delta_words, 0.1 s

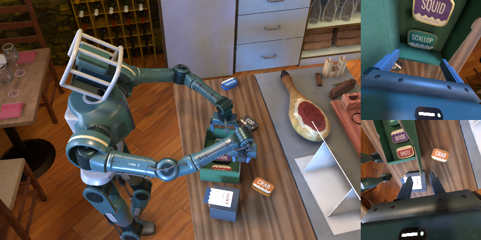R 168 1260 973, 3 97 25, 99 1 -14, 44. L 128 1412 1277, 3 98 19, -98 0 18, 106. Base. Camera 2381, -5 72 69, 100 7 0

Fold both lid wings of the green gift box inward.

R right 0 tipaway 0 L right 2 up 48 away 20 tipnear 5 cw 1 tipleft 1 B500500500
